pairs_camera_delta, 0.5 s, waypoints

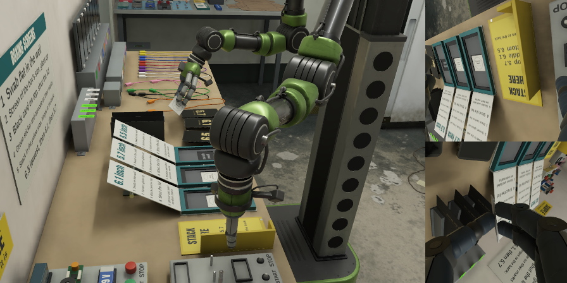R -103 -136 1323, -25 86 -45, 54 -26 -80, 0, tips 0 -8 144, 12 6 146, -12 6 146. L 52 131 822, 11 36 93, -20 92 -33, 126, tips 0 75 145, 12 -74 147, -12 -74 147. Base. Camera 1463, 5 -87 -50

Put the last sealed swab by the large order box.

R: position x=+56 y=+59 z=-51 rotation rx=-17.6 ry=+46.0 rz=-4.9 thumb thumb_x=+0 thumb_y=+6 thumb_z=-3 index index_x=+0 index_y=-5 index_z=-2 middle middle_x=+0 middle_y=-5 middle_z=-2 | L: position x=+0 y=+0 z=+0 rotation rx=+0.1 ry=+0.0 rz=+0.0 | base forward=+0 left=+0 turn_left=+0.0
